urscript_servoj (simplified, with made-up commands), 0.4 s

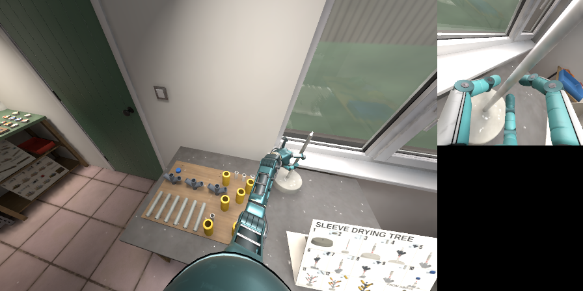R joints 18 34 71 -21 -33 124, 675 -328 214, 30 -89 -35, -95 -32 0, 38, tips 0 -28 152, 23 13 152, -23 13 152. Torso joints 691. Base. Head 8 43. Camera 112 12 791, 72 10 -68, 14 -99 0
servoj([0.3100, 0.5921, 1.2419, -0.3599, -0.5743, 2.1676])
rq_move(190)
set_thumb([0.000, -0.028, 0.152])
set_index([0.023, 0.013, 0.152])
set_middle([-0.023, 0.013, 0.152])
set_torso([0.691])
set_base([0.000, 0.000, 0.0000])
set_head([0.1405, 0.7522])

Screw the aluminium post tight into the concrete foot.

servoj([0.4642, 0.5051, 1.3925, 0.4473, -0.6603, 1.3627])
rq_move(189)
set_thumb([0.000, -0.027, 0.153])
set_index([0.024, 0.013, 0.152])
set_middle([-0.025, 0.014, 0.152])
set_base([0.000, 0.000, -0.0003])
set_head([0.1419, 0.7526])
